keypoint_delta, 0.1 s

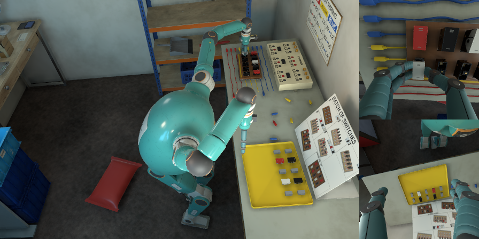R 150 1035 813, 0 100 0, 18 0 98, 126, tips 0 -75 146, 12 74 147, -12 74 147. L 299 1315 1770, 0 100 4, -6 4 -100, 17, tips 0 16 144, 12 -18 146, -12 -18 146. Base. Camera 2188, -9 74 67, 99 12 0

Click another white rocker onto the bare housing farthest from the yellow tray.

R500500500 L498503501501499514499501484t500472485i500523490m500524490 B500500500
